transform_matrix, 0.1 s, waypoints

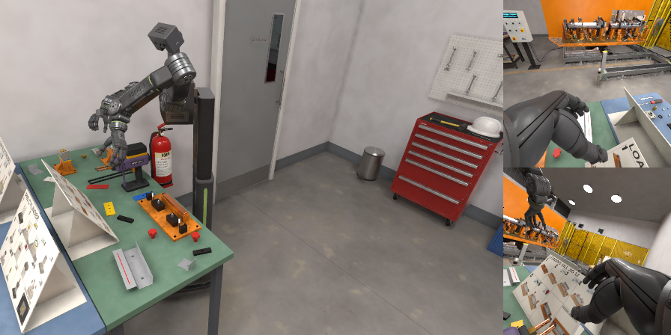R 421 50 340, 1 63 -78, 56 64 52, 40, tips 13 13 105, 18 66 106, 4 66 105, -10 66 102, -23 68 91. L 338 517 418, 59 23 -78, 56 -81 18, 65, tips 13 -1 105, 18 -77 106, 3 -79 105, -10 -79 102, -24 -81 89. Base. Camera 150 1645 1009, -29 -83 -49, -96 27 10
right matrix: -0.826 0.564 0.009 0.421 0.443 0.639 0.629 0.050 0.349 0.524 -0.777 0.340; gripper: 0.040; thumb: 0.013 0.013 0.105; index: 0.018 0.066 0.106; middle: 0.004 0.066 0.105; ring: -0.010 0.066 0.102; little: -0.023 0.068 0.091
left matrix: 0.591 0.555 0.585 0.338 0.537 -0.812 0.228 0.517 0.602 0.179 -0.778 0.418; gripper: 0.065; thumb: 0.013 -0.001 0.105; index: 0.018 -0.077 0.106; middle: 0.003 -0.079 0.105; ring: -0.010 -0.079 0.102; little: -0.024 -0.081 0.089
base: 0.000 0.000 0.000

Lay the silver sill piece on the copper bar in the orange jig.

right matrix: -0.826 0.564 0.009 0.422 0.442 0.639 0.630 0.049 0.349 0.524 -0.777 0.339; thumb: 0.013 0.014 0.105
left matrix: 0.530 0.710 0.463 0.307 0.752 -0.646 0.131 0.555 0.392 0.279 -0.877 0.307; gripper: 0.035; thumb: 0.013 -0.017 0.105; index: 0.018 -0.065 0.106; middle: 0.003 -0.060 0.105; ring: -0.010 -0.060 0.102; little: -0.023 -0.063 0.092
base: 0.000 -0.001 -0.001
